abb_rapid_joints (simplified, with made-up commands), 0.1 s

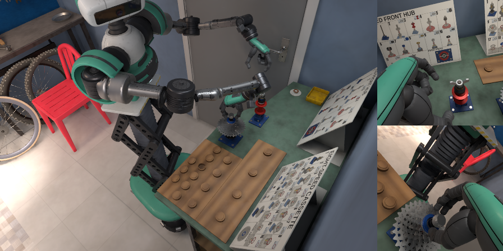R joints 83 1 -100 44 120 -104 -132, 446 -9 171, -3 0 -100, -100 7 3, 31, tips 15 24 124, 23 69 125, 6 70 125, -10 40 66, -22 39 60. L joints 38 52 -27 101 73 -67 23, 525 213 271, -8 -42 -90, -98 19 -1, 40, tips 15 -9 117, 15 -85 118, 6 -43 75, -9 -40 66, -21 -39 60. Torso joints 402. Base. Camera 567 -792 995, -26 62 -74, 95 28 -10
T_ROB_R: MoveAbsJ [83.2,1.2,-100.3,43.9,120.3,-104.2,-132.4], v10, fine, tool0;
T_ROB_R: g_MoveTo 30.8;
T_ROB_R: Set_thumb [15.2,23.7,124.2];
T_ROB_R: Set_index [23.4,69.5,125.4];
T_ROB_R: Set_middle [6.4,69.6,125.1];
T_ROB_R: Set_ring [-10.2,39.8,66.1];
T_ROB_R: Set_little [-21.6,38.8,59.8];
T_ROB_L: MoveAbsJ [37.5,52.2,-26.6,100.6,73.4,-67.1,23.2], v10, fine, tool0;
T_ROB_L: g_MoveTo 40.5;
T_ROB_L: Set_thumb [15.3,-8.5,117.0];
T_ROB_L: Set_index [14.7,-84.6,118.5];
T_ROB_L: Set_middle [6.4,-43.4,74.7];
T_ROB_L: Set_ring [-9.5,-40.4,65.5];
T_ROB_L: Set_little [-20.9,-38.9,59.7];
Set_torso [401.7];
Set_base [0.0,0.0,0.0];

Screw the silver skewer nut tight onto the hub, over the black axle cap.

T_ROB_R: MoveAbsJ [83.3,1.9,-100.2,45.0,120.2,-103.2,-131.2], v50, fine, tool0;
T_ROB_R: g_MoveTo 27.9;
T_ROB_R: Set_thumb [15.3,26.8,124.2];
T_ROB_R: Set_index [23.4,66.5,125.4];
T_ROB_R: Set_middle [6.4,66.6,125.1];
T_ROB_R: Set_ring [-10.2,39.8,66.0];
T_ROB_R: Set_little [-21.1,39.3,59.5];
T_ROB_L: MoveAbsJ [37.6,52.2,-26.6,100.6,73.3,-67.1,23.2], v10, fine, tool0;
T_ROB_L: g_MoveTo 40.2;
T_ROB_L: Set_thumb [15.8,-9.0,117.0];
T_ROB_L: Set_index [15.1,-84.1,118.0];
T_ROB_L: Set_middle [6.4,-43.4,74.6];
T_ROB_L: Set_ring [-9.5,-40.4,64.6];
T_ROB_L: Set_little [-20.7,-38.8,59.7];
